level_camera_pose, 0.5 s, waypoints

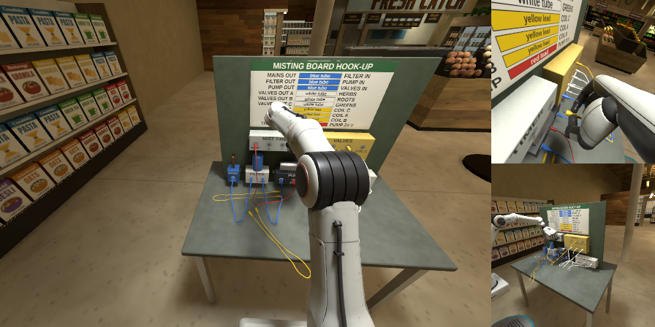R 261 488 748, 2 94 34, 100 0 -6, 0, tips 24 52 154, 26 77 157, 10 64 89, -15 61 79, -32 60 72. Base. Camera 1584, 0 59 81, 100 0 0
R565622437502594534600500494000t500500500i500500500m500500500r500500500l500500500 B500500500

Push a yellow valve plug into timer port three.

R566622437502594534600500494000t505522488i505479487l501500500
